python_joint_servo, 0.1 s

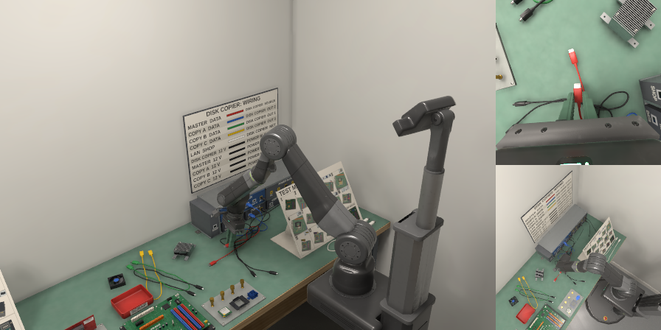R joints -19 49 84 17 41 -73, 572 161 71, 4 23 -97, 98 -18 0, 15. Torso joints 536. Base. Camera -664 1061 1189, 69 -57 -44, -65 -76 -4
arm.servo_j([-0.338, 0.857, 1.464, 0.304, 0.723, -1.271])
arm.gripper.move(0.015)
torso.move(0.536)
base.move(0.000, 0.000, 0.000)

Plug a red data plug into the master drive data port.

arm.servo_j([-0.309, 0.853, 1.474, 0.305, 0.670, -1.088])
arm.gripper.move(0.000)
